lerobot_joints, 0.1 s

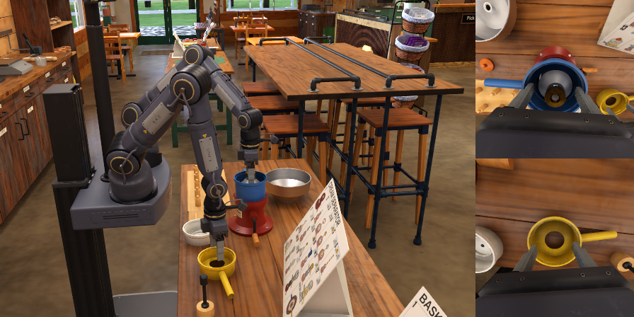R joints 11 39 -20 126 -37 10 -1, 325 -319 816, 0 0 -100, 21 -98 0, 71. L joints -29 55 5 85 -26 55 46, 468 -53 937, 0 0 -100, -6 -100 0, 83. Torso joints 562. Base. Camera 272 -1530 1602, 9 93 -37, 99 -11 -2
{"right_j1.pos": 10.6, "right_j2.pos": 38.9, "right_j3.pos": -19.6, "right_j4.pos": 126.0, "right_j5.pos": -37.1, "right_j6.pos": 9.8, "right_j7.pos": -0.8, "right_grip.pos": 65, "left_j1.pos": -28.9, "left_j2.pos": 54.9, "left_j3.pos": 4.8, "left_j4.pos": 84.6, "left_j5.pos": -25.6, "left_j6.pos": 54.5, "left_j7.pos": 46.3, "left_grip.pos": 76, "t1.pos": 562.4, "forward.pos": 0.0, "left.pos": 0.0, "turn_left.pos": 0.0}

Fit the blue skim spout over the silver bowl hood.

{"right_j1.pos": 10.6, "right_j2.pos": 39.0, "right_j3.pos": -19.6, "right_j4.pos": 126.0, "right_j5.pos": -37.1, "right_j6.pos": 9.8, "right_j7.pos": -0.8, "right_grip.pos": 65, "left_j1.pos": -29.0, "left_j2.pos": 55.2, "left_j3.pos": 4.6, "left_j4.pos": 84.7, "left_j5.pos": -25.7, "left_j6.pos": 54.1, "left_j7.pos": 46.4, "left_grip.pos": 78, "t1.pos": 562.4, "forward.pos": -0.1, "left.pos": -0.2, "turn_left.pos": 0.0}
